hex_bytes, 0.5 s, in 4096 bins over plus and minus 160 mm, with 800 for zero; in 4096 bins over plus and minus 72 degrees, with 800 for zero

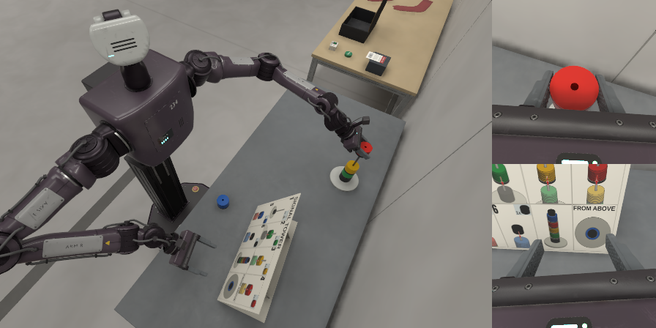R -105 947 207, 78 58 -22, -27 0 -96, 85. L 524 885 631, 77 59 -24, -30 0 -96, 55. Base. Camera 1937, 2 85 53, 100 -3 0

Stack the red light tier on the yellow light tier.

8008008008008008003B078F80685B8008008008D8800800800
